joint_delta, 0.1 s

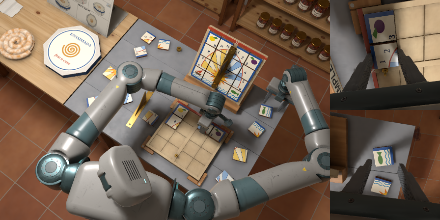R joints 97 64 -100 87 -87 86 -136, 615 -509 96, 0 0 -100, -36 -93 0, 60. L joints 88 -14 -96 83 88 -84 -13, 467 -238 40, 0 0 -100, -93 36 0, 57. Torso joints 660. Base. Camera -46 -156 1407, 37 8 -93, 23 -97 1

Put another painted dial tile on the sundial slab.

L497499497497498502499510 B500500500
